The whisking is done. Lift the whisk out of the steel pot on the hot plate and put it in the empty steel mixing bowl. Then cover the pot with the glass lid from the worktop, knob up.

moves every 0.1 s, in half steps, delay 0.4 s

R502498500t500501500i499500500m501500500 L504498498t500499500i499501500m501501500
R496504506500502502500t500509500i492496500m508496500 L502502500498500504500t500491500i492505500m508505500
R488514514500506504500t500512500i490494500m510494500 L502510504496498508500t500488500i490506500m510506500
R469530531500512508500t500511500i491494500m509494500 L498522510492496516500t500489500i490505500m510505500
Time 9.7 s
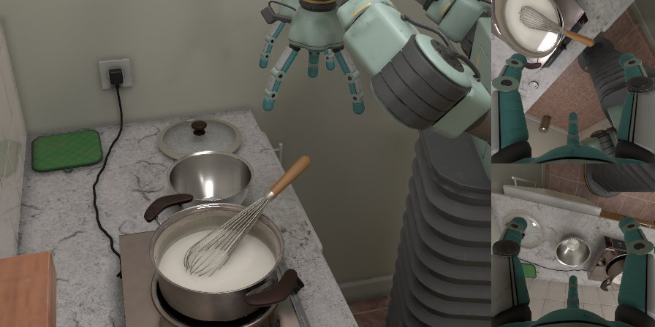C534 R525645575500600500492500400142t500418647i571541647m429541647e567601630 L525622487500600500508500600142t500582647i571459647m429459647e552586426

R453548547500520512500t500507499i491495499m509495499 L498536518485492524500t500492500i490505500m510505500
R437564563498526516500t500506500i491495500m509495500 L494546522479490532500t500494500i490505500m510505500
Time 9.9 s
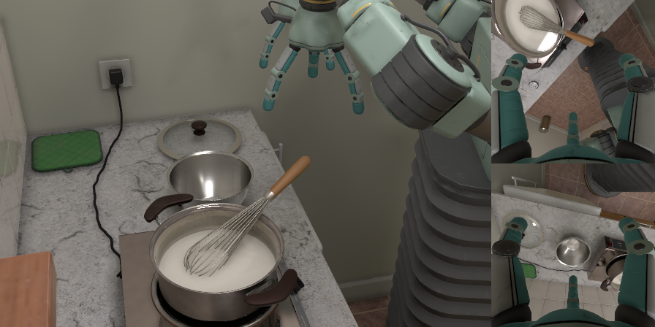C534 R525645575500600500492500400142t500419647i570540647m430540647e567601630 L525622487500600500508500600142t500581647i570460647m430460647e552586426

R428572572498528520500t500505500i491495500m509495500 L493552524477490536500t500495500i491506500m509506500
R424574574498530520500t500506500i490494500m510494500 L493556524477490538500t500495500i491506500m509506500
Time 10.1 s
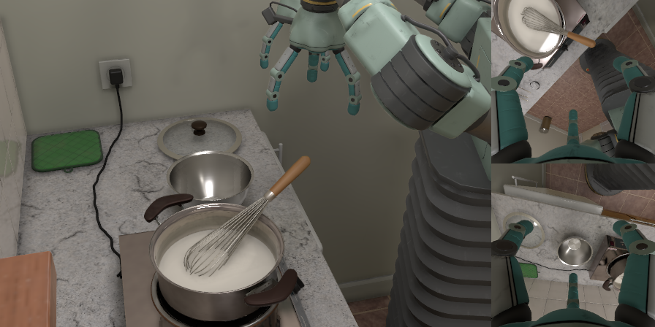C534 R524647577499600500490500400127t500428647i562536647m438536647e567602631 L525623487497600498507502600127t500572647i562464647m438464647e552586426

R424574574500530520500t500507500i490494500m510494500 L493556524477490538500t500493500i490506500m510506500
R424574572500530520500t500508500i490494500m510494500 L494558522477490540500t500492500i490506500m510506500
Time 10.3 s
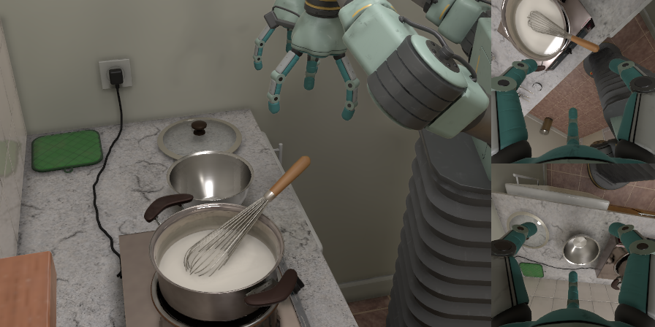C534 R519651581495600500484499401116t500433647i557533647m444533647e567605633 L524627489490599493504507600116t500567647i556467647m444467647e551587427

R424574572500530522500t500508500i496498500m504498500 L492556522477490540500t500491500i490506500m510506500
R424574572500530522500t500508500i496498500m504498500 L494558522477490538500t500492500i490506500m510506500
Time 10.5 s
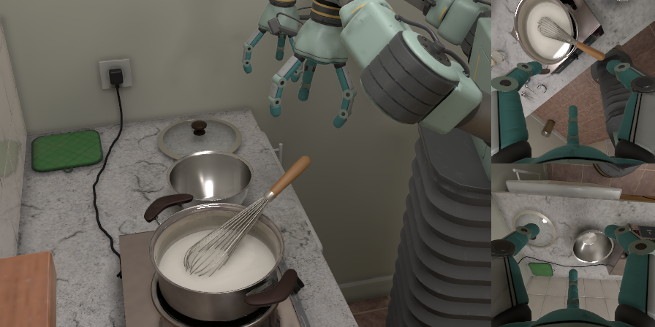C534 R511658588489599500475497403106t500436647i551530647m449530647e568610636 L523632491479597486500515599104t500563647i551471647m449471647e550587431

R424574572500530520500t500508500 L492558522477490538500t500492500i489506500m511506500
R424574570500530520500t500499500i495497499m505497499 L492568520479490536500t500491500i495503500m505503500
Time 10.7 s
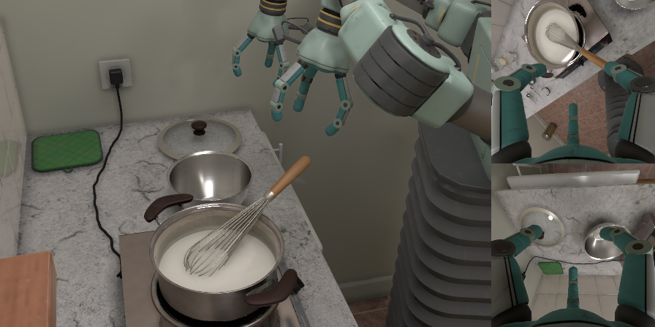C534 R504665595483599500466495406093t500441647i545526647m455526647e569616638 L522637493468592478494522597092t500559647i545474647m455474647e548587435

R424574570500530520500t500510499i483490497m517490497 L488582514481492532500t500489500i495503500m505503500e474524587
R425576566500530522500t500503500i497498500m503498500 L488584504488494522500t500488500e476530570
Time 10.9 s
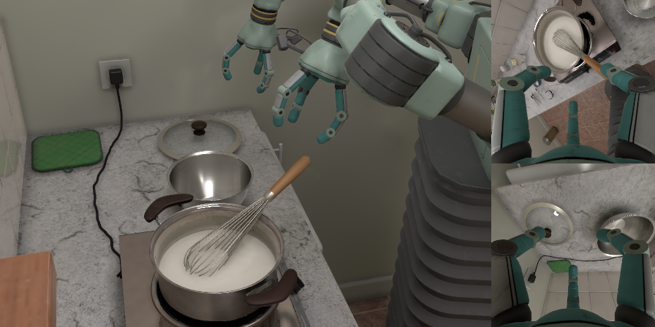C534 R497672602477597502458492409085t500446647i542524647m458524647e569621639 L521642495458586470488527595079t500553647i539478647m461478647e546587441

R425578564500530520500t500514498i490494498m510494498 L490570496494496512500t500497499i494503498m506503498e485524544
R433584557500526518500t500499500i509505501m491505501 L496542492498498504500t500489496i484509494m516509494e492516522
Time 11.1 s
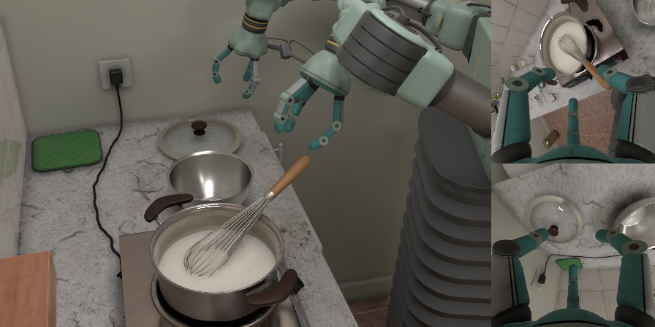C534 R490679609472596504451489414079t500451647i540523647m460523647e569626640 L519647497450578463482533593067t500549647i533481647m467481647e544586448

R441590545500520514500 L500518494t500496499i496502499m504502499e496508508
R457582529500512510500 Lt500490498i492505497m508505497
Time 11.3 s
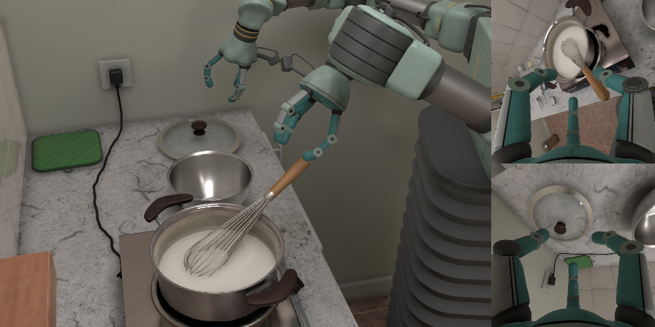C534 R483686615467594506443486419064t500454646i532518645m468518645e568632639 L518655498444571457476536590059t500541647i531482647m469482647e542588457

R474566515500506506500 L504498498t500502502i509495503m491495503
R488540506
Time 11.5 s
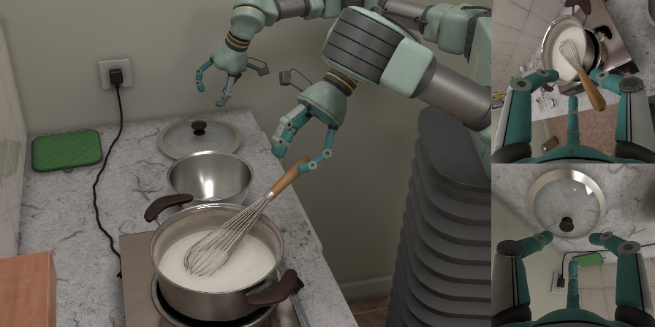C534 R475694622462592509437482425057t500460646i530517645m470517645e566637638 L517661498442568455473537589051t500538646i527484646m473484646e540590461

R496518498
hold
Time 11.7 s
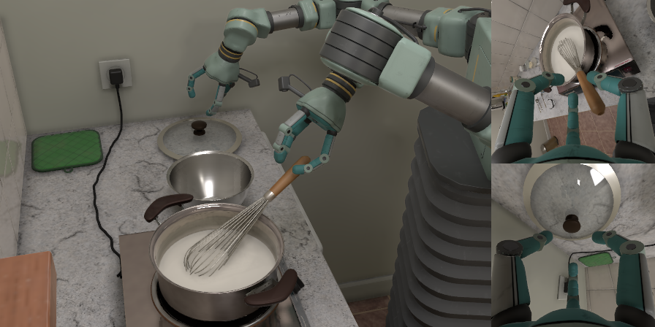C534 R470702626460591512433480428071t500456646i537522646m463522646e564642635 L516663498442568455474537589038t500532645i521488644m479488644e540591462

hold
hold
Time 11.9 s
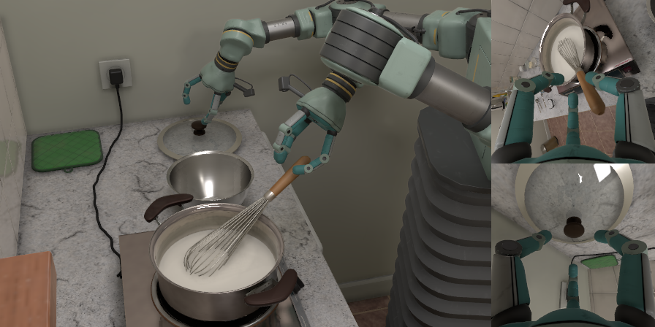C534 R468708628459590512433479429075t500455646i539523646m461523646e562647633 L516663498442568455474537589041t500532646i524486645m476486645e540591463

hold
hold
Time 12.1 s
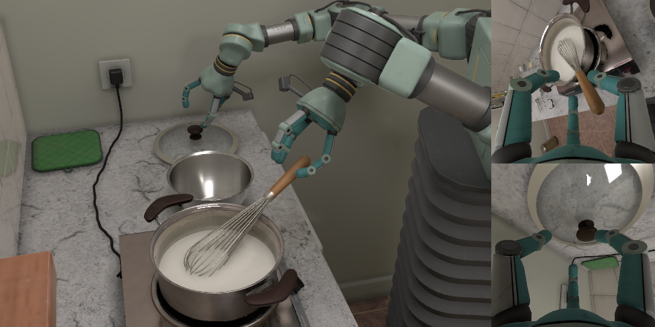C534 R467710628458590512432478429075t500455646i539523646m461523646e562648632 L517663498442568455474537589051t500534647i529484646m471484646e540591463

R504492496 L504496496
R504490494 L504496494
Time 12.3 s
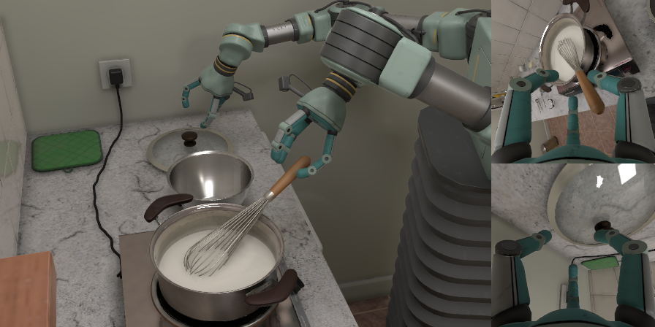C534 R467710628458590512433478429075t500455646i539523646m461523646e562648632 L517663498442568455474537589052t500534647i529483647m471483647e540591463

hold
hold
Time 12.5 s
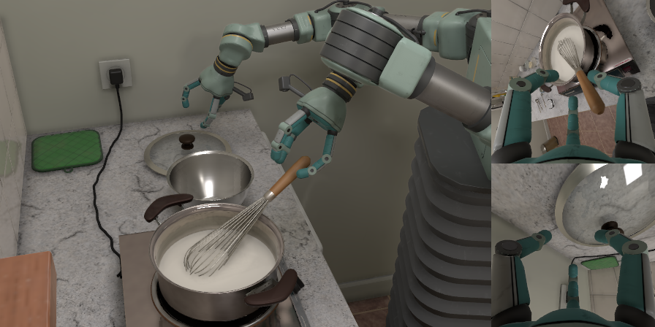C534 R467710628458590512433478429075t500455646i539523646m461523646e562648632 L517663498442568455474537589052t500534647i529483647m471483647e540591463

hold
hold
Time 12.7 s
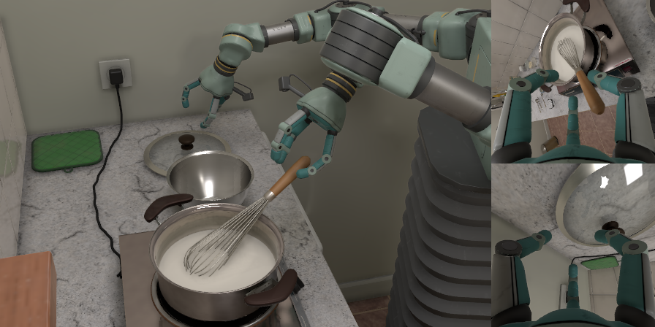C534 R467710627458590512433478429075t500455646i539523646m461523646e562648632 L517663498442568455474537589052t500534647i529483647m471483647e540591463

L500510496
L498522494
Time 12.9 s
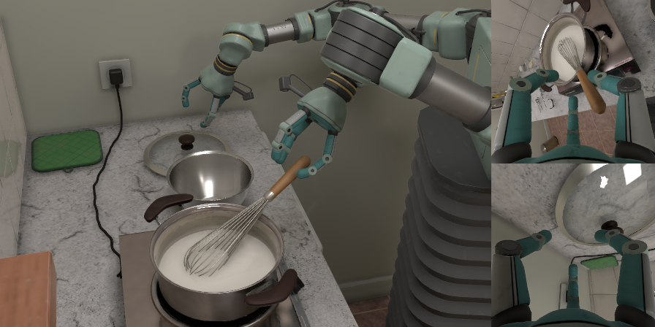C534 R467709627458590512433478429075t500455646i539523646m461523646e562648632 L517663497442568455474537589052t500534647i529483647m471483647e540591462

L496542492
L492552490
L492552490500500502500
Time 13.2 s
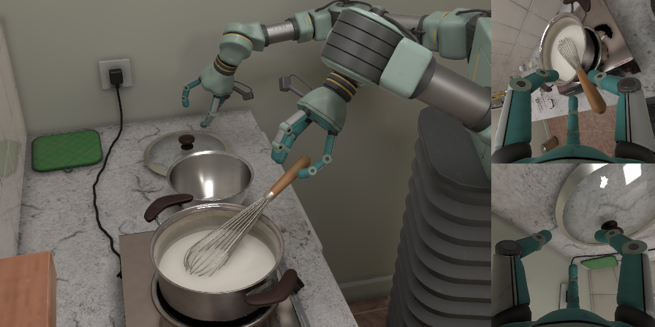C534 R467709627458590512433478429075t500455646i539523646m461523646e562648632 L517663497442568455474537589052t500534647i529483647m471483647e540591462

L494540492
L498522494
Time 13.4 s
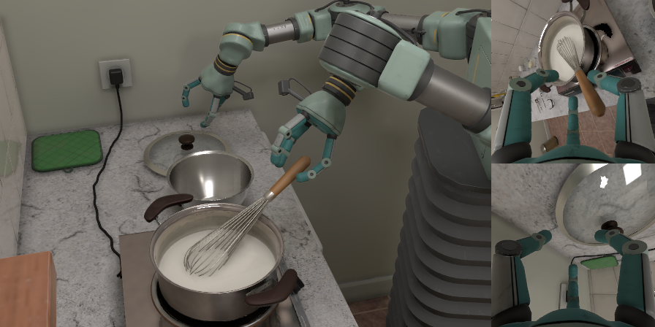C534 R467709627458590512433478429075t500455646i539523646m461523646e562648632 L516665497442568455474537589052t500534647i529483647m471483647e540592462

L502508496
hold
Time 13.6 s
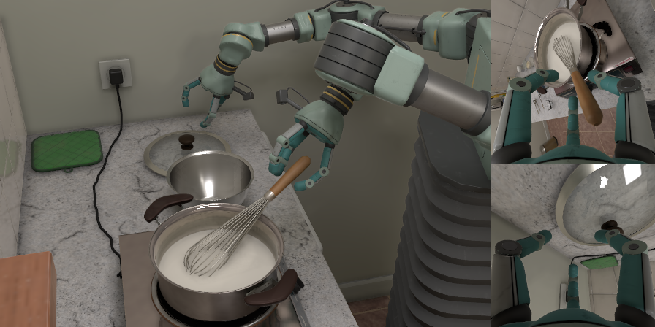C534 R467709627458590512433478429075t500455646i539523646m461523646e562648632 L515670496442568455474537589052t500534647i529483647m471483647e538595463

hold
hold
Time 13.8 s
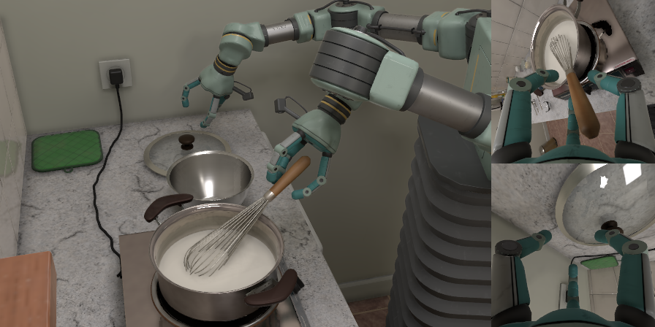C534 R467709627458590512433478429075t500455646i539523646m461523646e562648632 L515674496442567455473537589052t500534647i529483647m471483647e537598463

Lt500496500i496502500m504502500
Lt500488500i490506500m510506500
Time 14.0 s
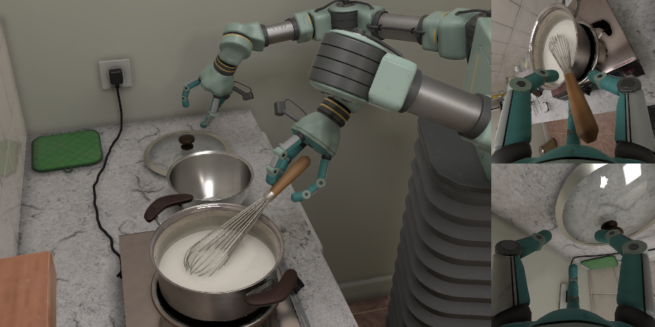C534 R467709627458590512433478429075t500455646i539523646m461523646e562648632 L515675496442567455473537589052t500534647i529483647m471483647e536599463

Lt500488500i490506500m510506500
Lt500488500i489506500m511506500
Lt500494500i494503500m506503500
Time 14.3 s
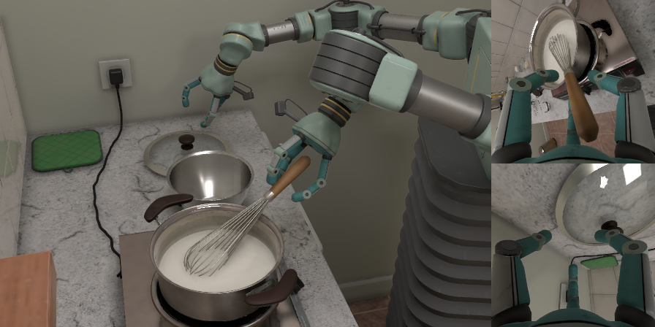C534 R467709627458590512433478429075t500455646i539523646m461523646e562648632 L515675496442567455473537589052t500534647i529483647m471483647e536599463

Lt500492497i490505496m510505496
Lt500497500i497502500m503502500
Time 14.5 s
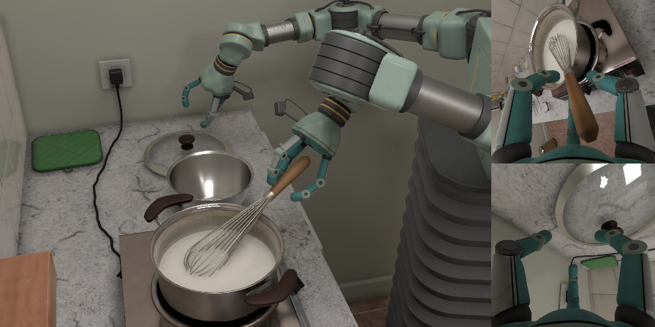C534 R467709627458590512433478429075t500455646i539523646m461523646e562648632 L515675496442567455473537589043t500529647i526485647m474485647e536599463

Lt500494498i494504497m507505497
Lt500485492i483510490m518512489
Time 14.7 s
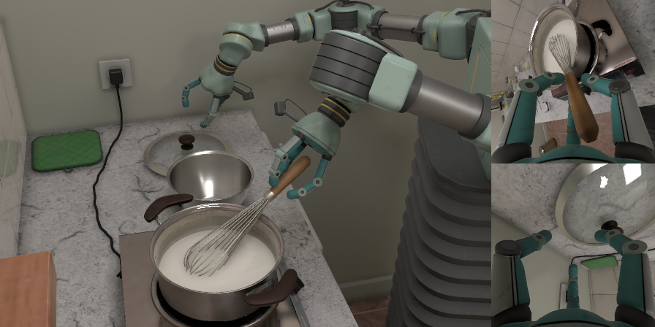C534 R467709627458590512433478429075t500455646i539523646m461523646e562648632 L515675496442567455473537589028t500521647i519489647m481489647e536599463

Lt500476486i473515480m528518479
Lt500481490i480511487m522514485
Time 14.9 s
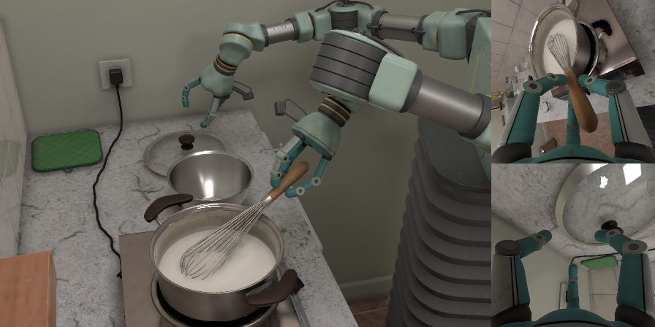C534 R467709627458590512433478429075t500455646i539523646m461523646e562648632 L515675496442567455473537589020t500518646i515491646m485490646e536599463

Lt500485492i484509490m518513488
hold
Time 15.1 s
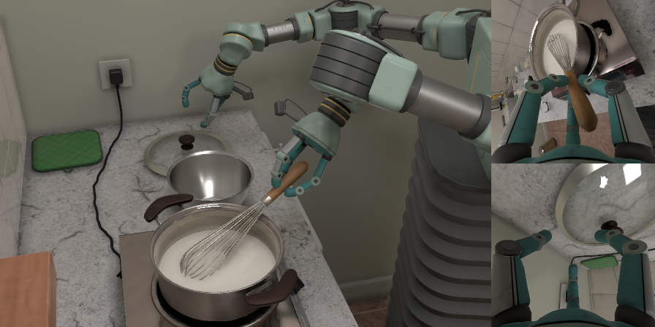C534 R467709627458590512433478429075t500455646i539523646m461523646e562648632 L515675496442567455473537589018t500517647i514492646m485491647e536599463

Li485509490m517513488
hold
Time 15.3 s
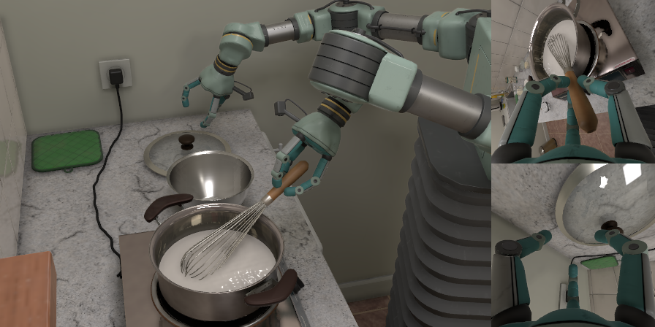C534 R467709627458590512433478429075t500455646i539523646m461523646e562648632 L515675496442567455473537589014t500516646i512493645m487491646e536599463

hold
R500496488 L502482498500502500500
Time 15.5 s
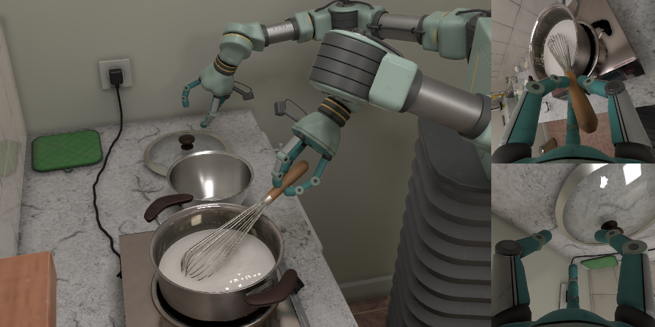C534 R467709627458590512433478429075t500455646i539523646m461523646e562648632 L515675496442567455473537589014t500516646i512493645m487491646e536599463

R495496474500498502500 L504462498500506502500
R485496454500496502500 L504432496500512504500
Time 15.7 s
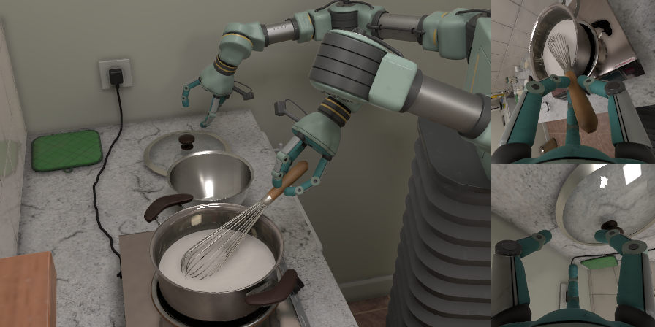C534 R467709627458590512433478429075t500455646i539523646m461523646e562648632 L515675496442567455473537589014t500516646i512493645m486491646e536599463

R479496438502494500500 L504408496500516504500
R476494427502492500500 L504386494498518506500t500484492i484509490m517514489e541428455
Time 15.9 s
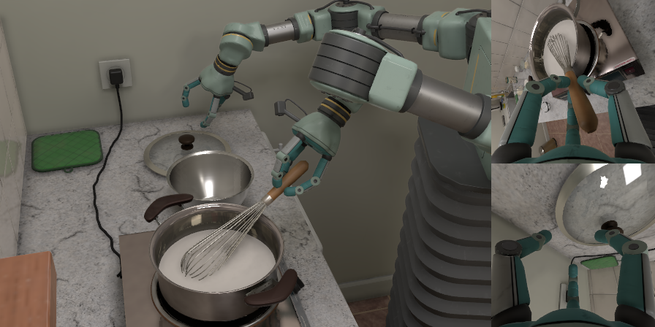C534 R467709627458590512433478429075t500455646i539523646m461523646e562648632 L515675496442567455473537589014t500516646i512493645m486491646e536599463

R476494429502492500500 L504374496498520506500t500482490i481511487m520516486
R481496444 L504372500498522508500t500479488i478513484m523517483
